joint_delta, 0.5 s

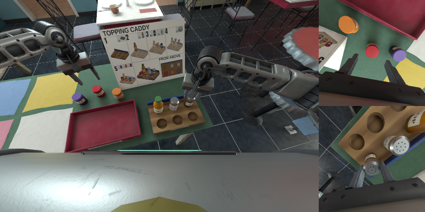R joints 59 42 -76 112 -114 91 -99, 382 -151 101, 0 0 -100, 26 97 0, 41. L joints 73 60 -84 90 -98 81 -124, 466 346 128, 0 0 -100, -44 90 0, 73. Torso joints 476. Base. Head 0 62. Camera 104 0 530, 47 0 -88, 0 -100 0

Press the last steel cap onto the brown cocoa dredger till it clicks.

R497500498497496496499490 L499500500500499499500500 B500500500
